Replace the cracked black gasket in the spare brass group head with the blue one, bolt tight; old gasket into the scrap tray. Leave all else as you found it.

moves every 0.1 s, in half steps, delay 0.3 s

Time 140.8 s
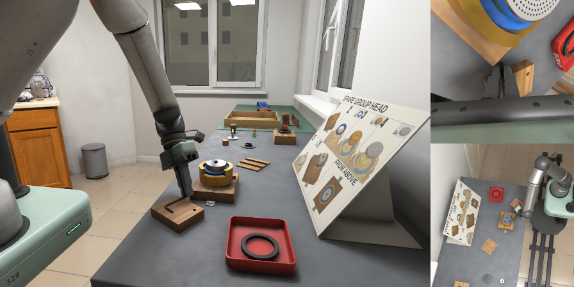C515 R488572389527586457565450443018e453454358

hold
R496484508e496496496
R489466516500500500540
R489450516504498498540
R491436514512496497540
R496424508524492497529
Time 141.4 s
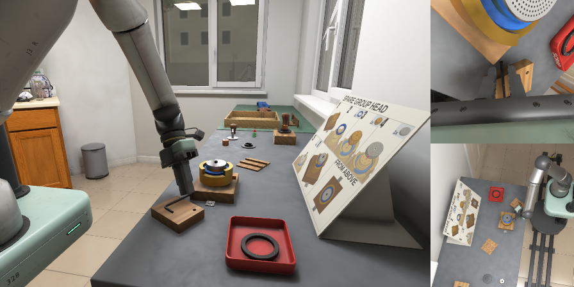C515 R487570390527586457565450443018e452453358

R500416504532488495500
R500422500528490495500
R500436500520494495500
R502464500512496499500
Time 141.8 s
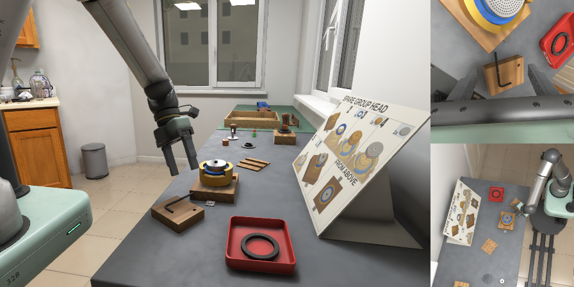C515 R486554393531590470567456440080e439444352

R500488500504498500500
R502500500
hold
hold
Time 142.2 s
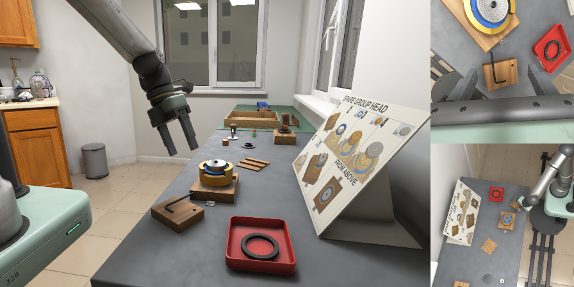C515 R486543393535592484568463437080e419436346

hold
hold
hold
hold
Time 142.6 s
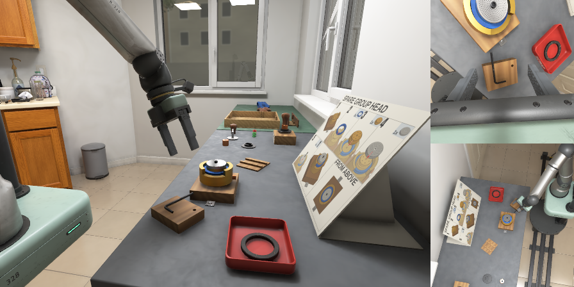C515 R486543393535592483568463437080e418436346

hold
hold
hold
hold
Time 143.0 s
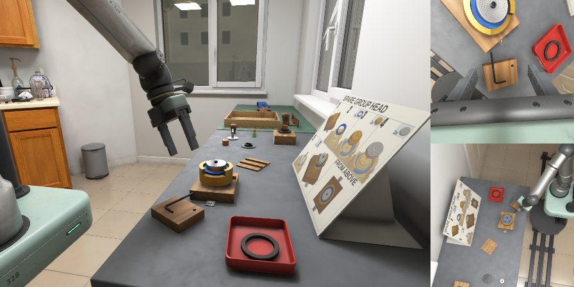C515 R486543393535592483568462437080e418436346

done
